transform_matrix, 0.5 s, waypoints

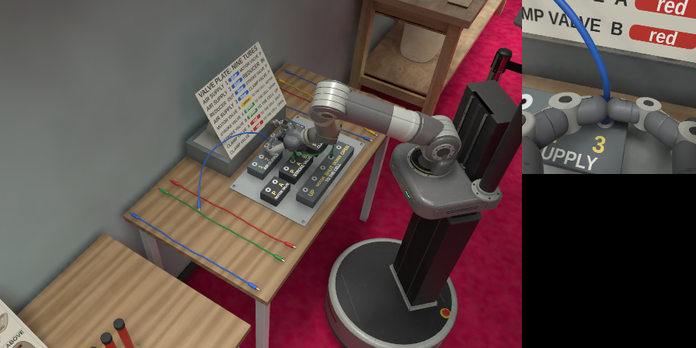R 517 -414 929, 71 -49 -51, -57 -82 0, 0, tips 0 -13 159, 30 94 177, 0 7 161, -30 94 177. Base. Camera 854 1009 2344, -14 -66 -74, -98 21 0
matrix: 0.413 -0.573 0.708 0.517 -0.293 -0.820 -0.492 -0.414 0.862 -0.004 -0.507 0.929; gripper: 0.000; thumb: 0.000 -0.013 0.159; index: 0.030 0.094 0.177; middle: 0.000 0.007 0.161; ring: -0.030 0.094 0.177
base: 0.000 0.000 0.000

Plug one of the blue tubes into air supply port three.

matrix: 0.423 -0.573 0.702 0.517 -0.297 -0.820 -0.490 -0.414 0.856 -0.001 -0.517 0.927; gripper: 0.003; thumb: 0.000 -0.020 0.159; index: 0.030 0.120 0.160; middle: 0.000 0.017 0.160; ring: -0.030 0.116 0.164
